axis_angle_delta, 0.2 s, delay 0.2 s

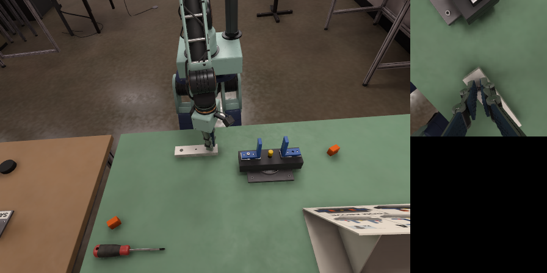R 421 20 46, 0 -1 -100, 94 -35 0, 9. Base. Camera 925 68 705, -63 -8 -77, 0 99 -10

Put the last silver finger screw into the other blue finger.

position: 1.0 3.3 8.9; rotation: 0.04 -0.01 1.00 10.0; gripper: 0.0
base: 0.0 0.0 0.0
